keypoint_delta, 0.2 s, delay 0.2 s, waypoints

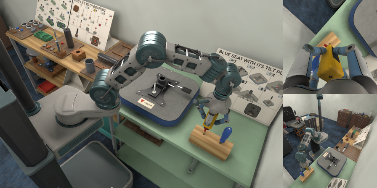R 326 728 550, 2 100 2, 57 -3 82, 35, tips 0 -26 156, 27 0 156, 0 27 157, -27 0 156. Base. Camera 921, 2 72 69, 100 -2 0

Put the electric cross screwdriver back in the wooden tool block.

R500524500508500512492500488t500525487i463500477m500460474r537500476 B500500500
